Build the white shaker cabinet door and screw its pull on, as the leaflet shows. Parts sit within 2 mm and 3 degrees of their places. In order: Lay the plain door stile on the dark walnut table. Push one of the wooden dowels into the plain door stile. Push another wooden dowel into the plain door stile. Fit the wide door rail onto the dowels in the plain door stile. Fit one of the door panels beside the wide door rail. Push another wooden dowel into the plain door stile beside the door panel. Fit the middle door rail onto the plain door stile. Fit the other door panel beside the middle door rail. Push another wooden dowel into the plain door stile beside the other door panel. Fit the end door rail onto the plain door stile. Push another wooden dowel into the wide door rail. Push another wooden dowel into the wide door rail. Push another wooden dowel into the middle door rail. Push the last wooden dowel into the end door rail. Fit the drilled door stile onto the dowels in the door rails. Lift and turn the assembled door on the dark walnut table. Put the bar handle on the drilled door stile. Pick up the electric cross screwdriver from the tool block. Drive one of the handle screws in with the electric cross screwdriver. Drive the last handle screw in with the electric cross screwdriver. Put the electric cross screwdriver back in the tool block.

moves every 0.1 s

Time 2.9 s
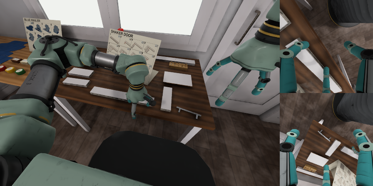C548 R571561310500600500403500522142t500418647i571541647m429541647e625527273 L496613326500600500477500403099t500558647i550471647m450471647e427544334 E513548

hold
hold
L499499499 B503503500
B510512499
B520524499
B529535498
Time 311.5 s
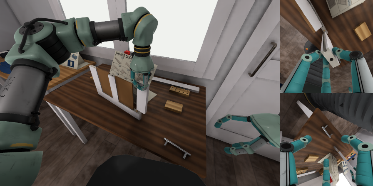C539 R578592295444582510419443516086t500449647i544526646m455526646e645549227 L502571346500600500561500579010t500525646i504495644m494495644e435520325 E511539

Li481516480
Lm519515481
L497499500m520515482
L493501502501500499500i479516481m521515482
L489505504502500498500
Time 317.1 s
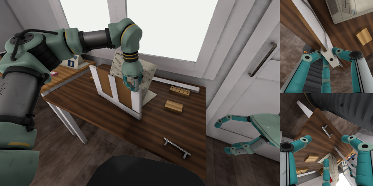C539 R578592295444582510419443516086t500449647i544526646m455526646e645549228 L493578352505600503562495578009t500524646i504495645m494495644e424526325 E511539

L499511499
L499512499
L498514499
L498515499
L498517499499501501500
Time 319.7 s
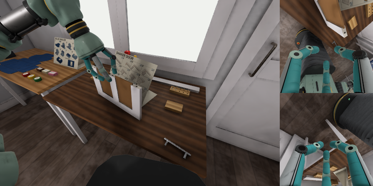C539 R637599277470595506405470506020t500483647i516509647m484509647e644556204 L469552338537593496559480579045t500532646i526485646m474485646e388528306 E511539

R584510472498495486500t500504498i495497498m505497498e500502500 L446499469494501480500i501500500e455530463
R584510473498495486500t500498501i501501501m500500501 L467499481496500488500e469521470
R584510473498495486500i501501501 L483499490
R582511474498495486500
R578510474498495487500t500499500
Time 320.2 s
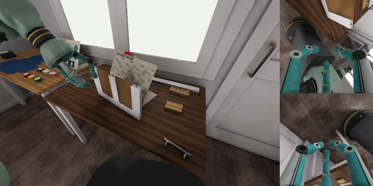C539 R674605266488599503401488500016t500484647i514508647m486508646e644557205 L452552329557582490553472580046t500531646i527485646m473484646e374539293 E511539

R566508478498496488500
R551505482498497491500
R532502489
R516500495499499496500
hold
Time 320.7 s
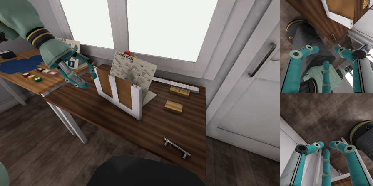C539 R693608260498600500400498496017t500483647i514508647m486508646e645555209 L452552329557582490553473580046t500531646i527485646m473484646e373539293 E511539

hold
R499498499
hold
hold
B500500501
B503503509
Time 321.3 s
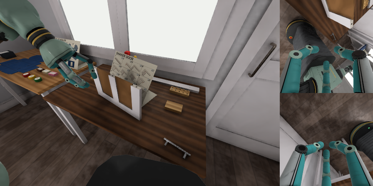C539 R694608259500600500400500496016t500483647i514508647m486508646e645555209 L452552329557582490554473580046t500531646i527485646m473484646e374539293 E511539

B508508524
B513514541
B518520555
B521524566
B523526572
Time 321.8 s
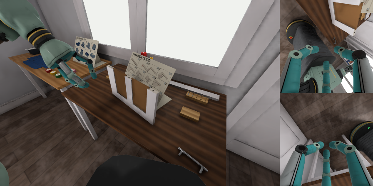C539 R693608260500600500400500496017t500483647i514508647m486508646e644555210 L451552329556582490554473580046t500531646i527485646m473484646e373539294 E511539

B522525572
B521524567
B518521558
B514516545
B509509529
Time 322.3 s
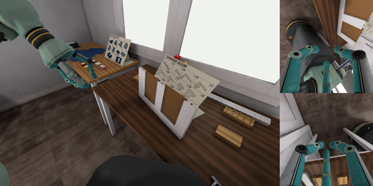C539 R694607259500600500400500496017t500483647i514508647m486508646e645555208 L452552328557582490553473580046t500531646i527485646m473484646e374538292 E511539

B505504514
B505503513
B511505526
B519508544
B525511558
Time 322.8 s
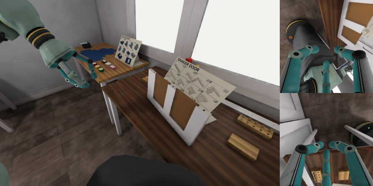C539 R693608260500600501400500496017t500483647i514508647m486508646e644556212 L452551329556582491554472580046t500531646i527485646m473484646e373539296 E511539

B529514567
B531516572
B531515572
B528514566
B523511556
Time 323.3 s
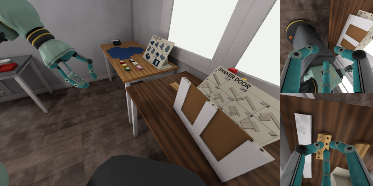C539 R694607259500600500400500496017t500483647i514508647m486508646e645555208 L452552329557582490553473580046t500531646i527485646m473484646e374539292 E511539

B517508542
B511505525
hold
hold
hold
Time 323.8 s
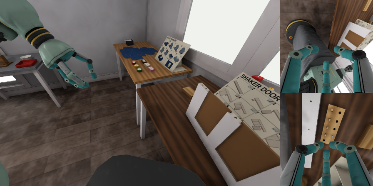C539 R694607259500600500400500496017t500483647i514508647m486508646e645555208 L452552328557582490553473580046t500531646i527485646m473484646e374539292 E511539

hold
hold
hold
hold
hold
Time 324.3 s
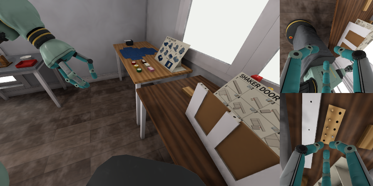C539 R694608259500600500400500496017t500483647i514508647m486508646e645555209 L452552329556582490554473580046t500531646i527485646m473484646e374538293 E511539

hold
L499499499 E493500
E473500
E442499
E406498
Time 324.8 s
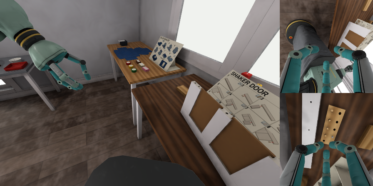C539 R692608269500600500400500491017t500483647i514508647m486508646e645555216 L447552326557582493549473583046t500531646i527485646m473484646e371539287 E508539

E377497
E358497
E354497
E364497
E389497
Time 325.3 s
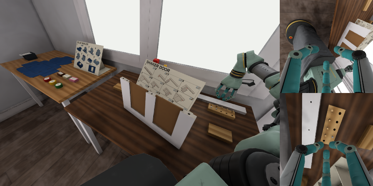C538 R618608384500600500430500428017t500483647i514508647m486508646e618556314 L396552268548582532484473595046t500531646i527485646m473484646e363539188 E467538

E424498
hold
hold
hold
hold
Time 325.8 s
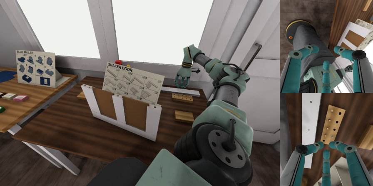C538 R574608409500600500452500413017t500483647i514508647m486508646e591556341 L389553239538582543459473587046t500531646i527485646m473484646e379539153 E452538

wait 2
R500500499
R501510499
R501522500
R502531500
R503534500
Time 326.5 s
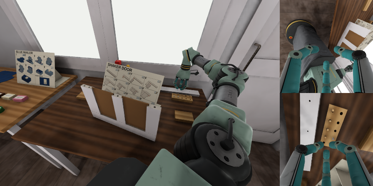C538 R574614410500600500452500412017t500483647i514508647m486508646e591556342 L389553239538582543459473587046t500531646i527485646m473484646e379539153 E452538

R502525500
hold
hold
hold
hold
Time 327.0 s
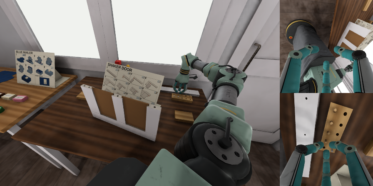C538 R574620410500600500452500412017t500483647i514508647m486508646e591557342 L389553239538582543459473587046t500531646i527485646m473484646e379539153 E452538

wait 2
R501503499
R501508499501499500500
R501514499
R501516499
R501516499500499500500
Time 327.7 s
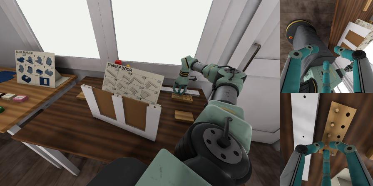C538 R574625410500600500452500412017t500483647i514508647m486508646e591557342 L389553239538582543459473587046t500531646i527485646m473484646e379539153 E452538

R501512499
R500507499
hold
hold
hold
Rt500504500i496498500m503498500
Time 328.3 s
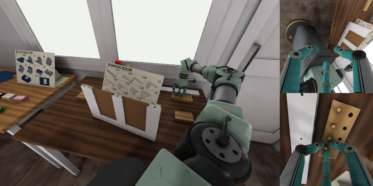C538 R575628410500600500453500412016t500483647i514508647m486508646e590558342 L389553239538582543459473587046t500531646i527485646m473484646e379539153 E452538

Rt500505500i496497500m504498500
Rt500505500i495497500m504498500
Rt500505500i495497500m504498500
Rt500505500i495497500m504498500
Rt500503500i500500499m504497500
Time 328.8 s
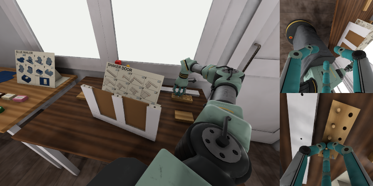C538 R575628410500600500453500412006t500489647i510505647m490506647e590557342 L389553239538582543459473587046t500531646i527485646m473484646e379539153 E452538

Rt500503498i496498497m504498497
Rt500506496i491495494m508495494
hold
Rt500505497i492496496m506496496
hold
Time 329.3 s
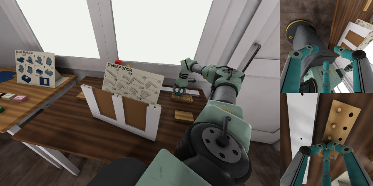C538 R574628410500600500453500412003t500491646i509505646m492505646e590557342 L389553239538582543459473587046t500531646i527485646m473484646e379539153 E452538

hold
Rm507496496
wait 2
R500493499t500506497i492495496
R500487499m508496496
R500477499
